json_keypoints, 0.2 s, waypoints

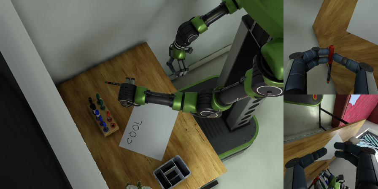R 216 -119 73, 31 68 -67, -31 74 60, 16, tips 0 -17 130, 12 16 131, -12 16 131. L 440 -161 77, -34 -66 -67, 39 55 -74, 5, tips 0 12 128, 12 -11 130, -12 -11 130. Base. Camera 680 572 1962, -14 -33 -93, -91 40 -1
{"right": {"points": [177.8, -200.5, 152.4, 221.2, -132.5, 61.8, 210.0, -106.1, 83.3], "thumb": [0.0, -17.1, 130.0], "index": [11.5, 15.8, 130.8], "middle": [-11.5, 15.8, 131.0]}, "left": {"points": [480.7, -82.0, 158.2, 444.8, -153.6, 67.9, 434.9, -167.7, 86.6], "thumb": [0.0, 11.6, 128.3], "index": [11.5, -10.9, 129.9], "middle": [-11.5, -11.0, 130.0]}, "base": [0.0, 0.0, 0.000]}

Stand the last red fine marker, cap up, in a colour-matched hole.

{"right": {"points": [177.7, -200.6, 152.4, 221.1, -132.6, 61.8, 209.9, -106.2, 83.3], "index": [11.5, 15.9, 130.7], "middle": [-11.5, 15.9, 130.9]}, "left": {"points": [477.2, -54.6, 155.1, 443.3, -146.5, 85.0, 441.8, -157.7, 103.8], "thumb": [0.0, 9.2, 127.6], "index": [11.5, -8.3, 129.2], "middle": [-11.5, -8.5, 129.3]}}
